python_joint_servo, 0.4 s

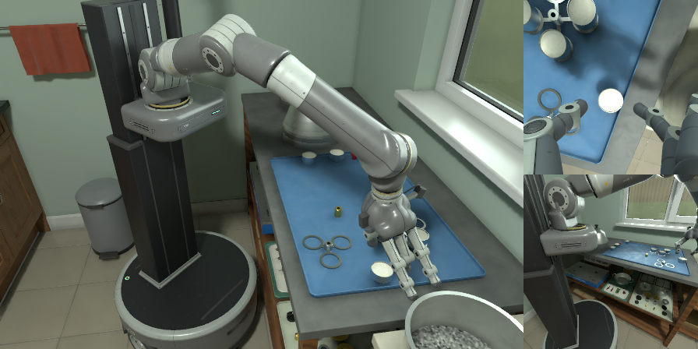R joints 18 65 26 59 -35 66 13, 798 -23 871, 8 15 -98, 88 -48 0, 73, tips 0 -49 176, 30 122 159, 0 47 178, -30 123 158. Torso joints 780. Base. Camera 980 -709 1508, -52 66 -54, 79 61 -2
arm.servo_j([0.309, 1.131, 0.452, 1.024, -0.609, 1.151, 0.229])
arm.gripper.move(0.073)
arm.move_thumb(0.000, -0.049, 0.176)
arm.move_index(0.030, 0.122, 0.159)
arm.move_middle(0.000, 0.047, 0.178)
arm.move_ring(-0.030, 0.123, 0.158)
torso.move(0.780)
base.move(0.000, 0.000, 0.000)

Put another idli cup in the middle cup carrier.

arm.servo_j([0.305, 1.166, 0.446, 1.008, -0.606, 1.124, 0.233])
arm.gripper.move(0.064)
arm.move_thumb(0.000, -0.044, 0.176)
arm.move_index(0.030, 0.125, 0.157)
arm.move_middle(0.000, 0.042, 0.178)
arm.move_ring(-0.030, 0.125, 0.156)
base.move(0.000, 0.000, -0.001)
